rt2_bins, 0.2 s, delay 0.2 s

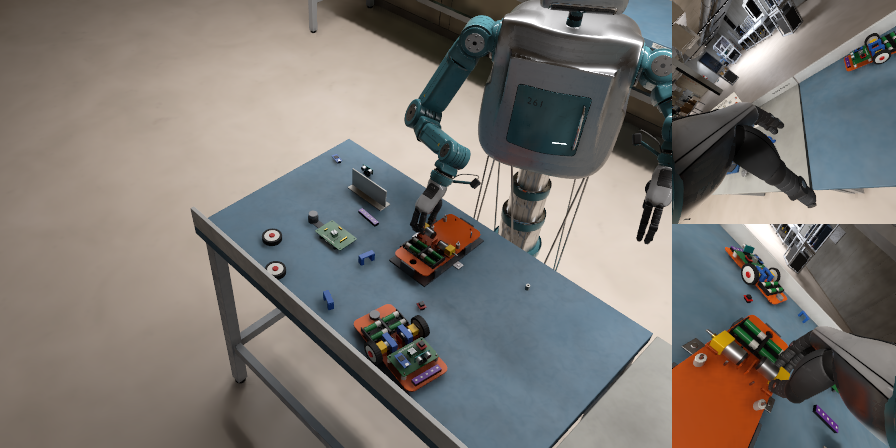R 420 -243 75, 2 -1 -100, 91 -42 3, 18, tips 16 32 124, 23 64 125, 6 64 125. L 467 279 327, 0 0 -100, -100 0 0, 96, tips 15 12 123, 21 -106 124, 4 -106 125. Base. Camera 1770 42 1389, -67 -28 -69, -38 92 0

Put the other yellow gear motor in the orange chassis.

0 127 128 125 150 129 133 248 128 128 128 128 128 128 128 128 128 128 128 128 128 128 128 0 128 128 128 128 128 128 128 128 128 128 128 128
